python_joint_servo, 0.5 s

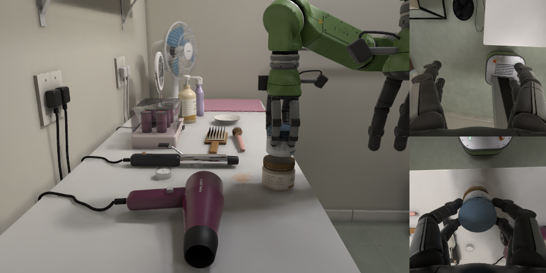R joints -17 -18 68 61 122 146 49, 460 -77 121, 0 1 -100, 0 100 1, 49, tips 19 -33 146, 18 33 146, -18 31 146, -18 -31 146. L joints 3 -60 96 82 100 161 -168, 350 244 196, 0 14 -99, 0 -99 -14, 126, tips 18 74 147, 18 -74 147, -18 -74 147, -18 74 147. Torso joints 705. Camera 590 659 337, 5 -96 -28, -100 -5 -1
right.servo_j([-0.304, -0.312, 1.193, 1.073, 2.124, 2.549, 0.855])
right.gripper.move(0.049)
right.move_thumb(0.019, -0.033, 0.146)
right.move_index(0.018, 0.033, 0.146)
right.move_middle(-0.018, 0.031, 0.146)
right.move_ring(-0.018, -0.031, 0.146)
left.servo_j([0.047, -1.053, 1.680, 1.436, 1.743, 2.807, -2.935])
left.gripper.move(0.126)
left.move_thumb(0.018, 0.074, 0.147)
left.move_index(0.018, -0.074, 0.147)
left.move_middle(-0.018, -0.074, 0.147)
left.move_ring(-0.018, 0.074, 0.147)
torso.move(0.705)

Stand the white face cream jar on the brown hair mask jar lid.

right.servo_j([-0.297, -0.311, 1.175, 1.081, 2.133, 2.532, 0.860])
right.gripper.move(0.035)
right.move_thumb(0.018, -0.016, 0.142)
right.move_index(0.018, 0.009, 0.140)
right.move_middle(-0.018, 0.009, 0.140)
right.move_ring(-0.018, -0.010, 0.140)
